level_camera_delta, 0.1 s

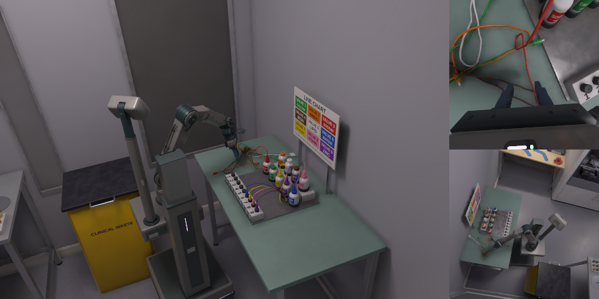R -26 1215 1874, 24 95 -17, -3 -17 -99, 44. Base. Camera 1295, -4 53 85, 100 9 0

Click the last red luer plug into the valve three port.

R486494506503491517503 B500500500
